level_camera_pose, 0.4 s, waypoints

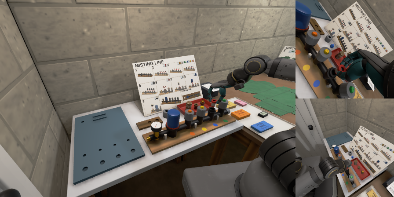R 305 331 544, 0 100 0, -61 0 79, 18, tips 13 24 104, 20 54 105, 6 55 105. Camera 1283, -1 50 87, 100 3 0
R576583386500600500439500579018t500500500i500500500m500500500

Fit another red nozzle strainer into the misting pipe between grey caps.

R576583386500600500439500579003t499510498i499495499m500496499
